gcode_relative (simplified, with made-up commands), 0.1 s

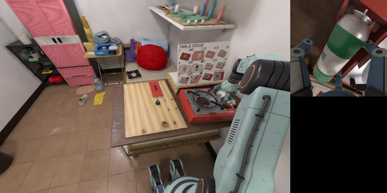R 404 -461 80, -3 -14 -99, 14 98 -14, 115, tips 0 -74 147, 52 31 147, -53 31 146. Base. Camera 58 194 610, 65 -14 -74, -21 -98 0

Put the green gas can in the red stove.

G91 G1 X0.5 Y1.8 Z-1.2 A1.9 B-0.2 C0.0 S112.6
